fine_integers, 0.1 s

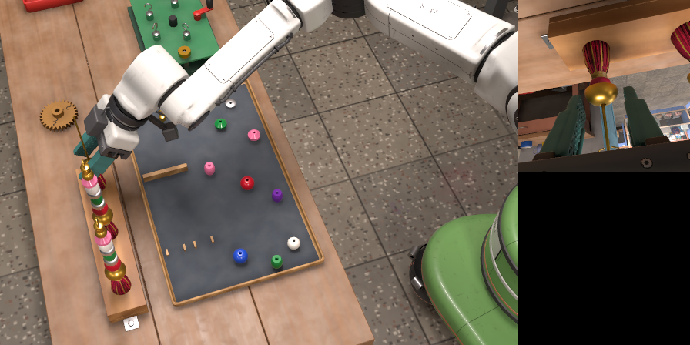R 935 -390 104, 63 -11 -77, 17 99 0, 44. Base. Camera 996 369 1095, -26 -50 -83, -89 46 0
93543,-38955,10359,2087,24379,-722,4419,0,0,0

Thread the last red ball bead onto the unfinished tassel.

92852,-38815,10412,2092,24377,-724,4419,-11,2,0
